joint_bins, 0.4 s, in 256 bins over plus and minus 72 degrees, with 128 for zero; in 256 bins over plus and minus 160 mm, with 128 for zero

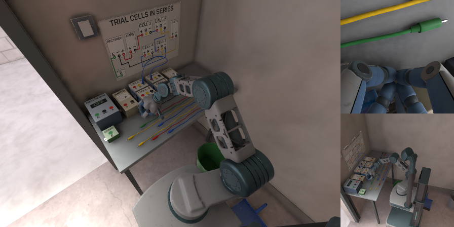R joints 109 -104 46 85 -27 22 -32, 565 -67 28, 42 38 -82, 60 56 57, 6, tips 0 -15 156, 11 0 155, 0 10 155, -13 0 156. Torso joints 529. Base. Head -34 50. Camera 4 120 697, 53 -36 -77, -56 -83 0

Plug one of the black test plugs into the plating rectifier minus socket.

129 127 124 130 128 129 127 0 128 136 124 117 128 121 128 118 121 139 128 121 128 128 128 128 128 128
